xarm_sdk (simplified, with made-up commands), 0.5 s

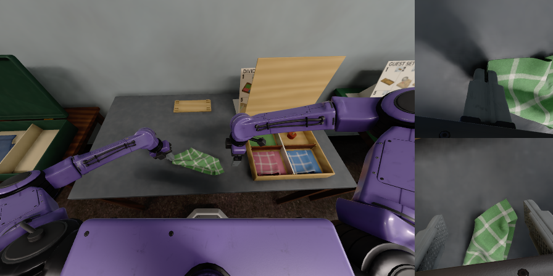R 402 -120 131, 0 0 -100, -100 -1 0, 92. L 434 193 24, 0 -33 -94, 27 -91 32, 2. Base. Head 0 57. Camera 119 0 709, 54 0 -84, 0 -100 0
right.set_servo_cartesian([401.9, -119.9, 131.1, 179.8, 0.1, -89.2])
right.set_gripper_position(828)
left.set_servo_cartesian([433.7, 193.5, 23.9, 161.2, 5.0, 14.9])
left.set_gripper_position(18)
base.move(0.0, 0.0, 0.0)
head.move(-0.1, 57.4)

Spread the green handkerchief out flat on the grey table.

right.set_servo_cartesian([402.2, -120.0, 131.0, 179.8, 0.1, -89.3])
left.set_servo_cartesian([509.2, 149.2, 47.2, 161.2, 4.9, 14.9])
left.set_gripper_position(0)
head.move(-0.1, 57.3)
